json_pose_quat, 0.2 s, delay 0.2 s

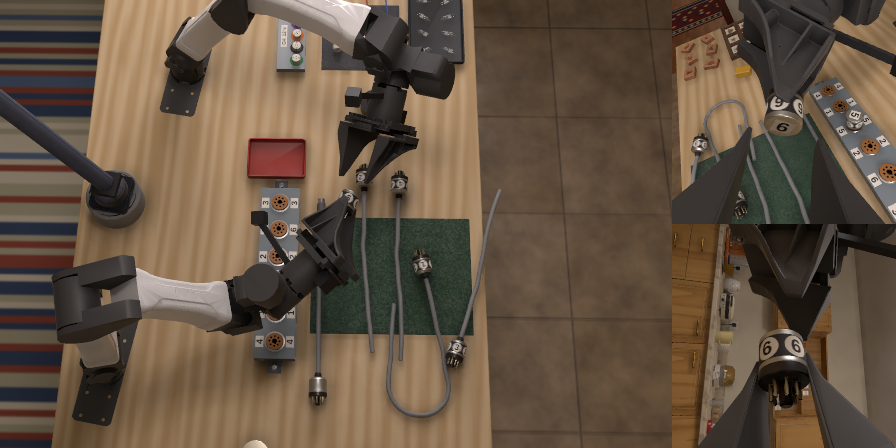R 433 -23 1045, 62 76 20, -40 10 91, 30. L 440 30 1063, -7 -88 -46, -88 27 -39, 45. Camera 523 -541 2390, -7 34 -94, 98 19 0
{"right": {"position": [0.433, -0.023, 1.045], "rotation": [0.394, 0.096, 0.627, 0.665], "gripper": 0.030}, "left": {"position": [0.440, 0.030, 1.063], "rotation": [0.292, 0.426, -0.741, 0.429], "gripper": 0.045}}

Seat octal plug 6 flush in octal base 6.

{"right": {"gripper": 0.020}, "left": {"position": [0.439, 0.022, 1.060], "rotation": [0.290, 0.424, -0.741, 0.432]}}
